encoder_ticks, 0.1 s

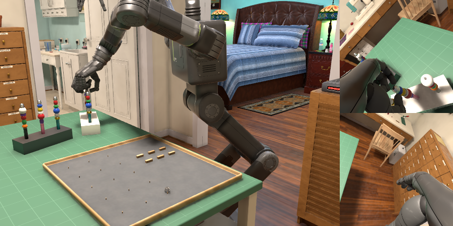R joints 3 128 31 91 120 -77 21, 417 -371 478, 0 0 -100, 100 0 0, 96, tips 15 -12 123, 21 106 124, 4 106 125, -13 107 122, -28 104 102. L joints 119 19 -118 112 68 -73 110, 478 50 142, 0 0 -100, -98 -21 0, 11, tips 17 -28 107, 18 -65 108, 6 -43 74, -10 -40 66, -21 -39 59. Torso joints 258. Base. Camera 479 1350 423, -24 -93 -28, -97 26 -1
2082,3508,2406,3089,3410,1167,2283,96,15,-12,123,21,106,124,4,106,125,-13,107,122,-28,104,102,3406,2269,704,3324,2820,1221,3296,11,17,-28,107,18,-65,108,6,-43,74,-10,-40,66,-21,-39,59,258,0,0,2048

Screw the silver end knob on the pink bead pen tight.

2083,3510,2407,3088,3411,1167,2283,96,15,-12,123,21,106,124,4,106,125,-13,107,122,-28,104,102,3388,2179,725,3230,2945,1058,3512,11,17,-28,107,18,-65,108,6,-43,74,-10,-40,66,-21,-39,59,257,0,0,2048
